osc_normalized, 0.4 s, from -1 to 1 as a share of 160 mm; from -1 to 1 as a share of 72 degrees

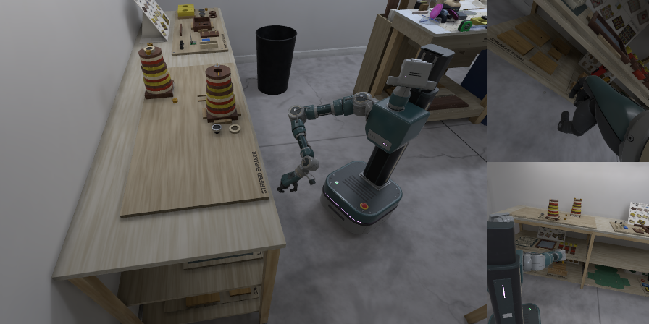R 540 -133 401, 1 0 -100, 92 -40 1, 18, tips 17 24 106, 17 70 108, 7 43 74, -10 40 66, -21 39 59. Base. Camera 1224 536 1584, -36 -60 -71, -85 53 -1

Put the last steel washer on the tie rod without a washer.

[0.006, 0.001, -0.249, 0.000, 0.000, 0.000, 0.62, 0.000, 0.000, 0.000, 0.000, 0.000, 0.000, 0.000, 0.000, 0.000, 0.000, 0.000, 0.000, 0.000, 0.000, 0.000, 0.000, 0.000, 0.000]
